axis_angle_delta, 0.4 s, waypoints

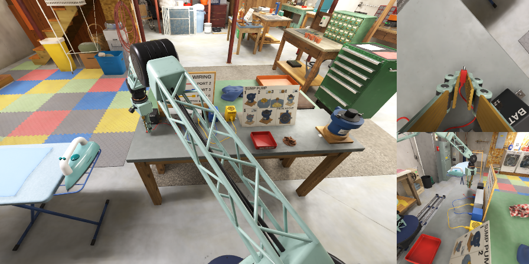R 908 510 57, 0 0 -100, 79 62 0, 13. Camera 62 205 824, 72 -4 -69, -6 -100 0

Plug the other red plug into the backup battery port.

position: 1.1 0.3 0.9; rotation: -0.01 0.00 -1.00 28.3; gripper: 0.0
